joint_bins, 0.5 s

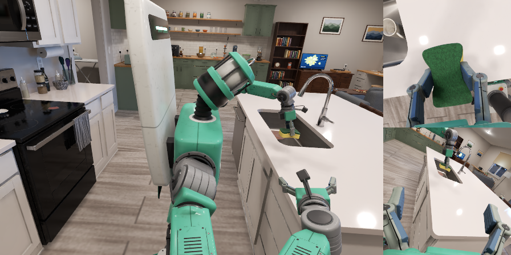R joints 156 91 28 139 -14 -26 91, 356 -215 238, 28 96 -7, 93 -25 26, 116. L joints 121 58 69 107 94 79 47, 535 359 153, 31 0 -95, 0 -100 0, 42. Torso joints 302. Base. Camera 26 -778 624, -3 92 -39, 100 5 4

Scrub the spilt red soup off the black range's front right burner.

128 125 128 130 131 131 126 255 128 130 128 128 128 127 126 90 128 125 137 133
